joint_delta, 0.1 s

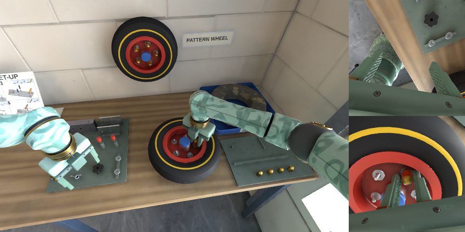R joints 56 26 -71 79 89 -102 125, 485 -158 102, 0 -1 -100, -71 -71 0, 23. L joints 95 50 -117 118 -123 79 98, 374 227 187, -1 0 -100, 77 -64 0, 87. Torso joints 459. Base. Head -9 47. Camera 110 -12 676, 67 -10 -73, -15 -99 0

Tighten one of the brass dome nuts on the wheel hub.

R500502500502499503208500 B500500500 E499500
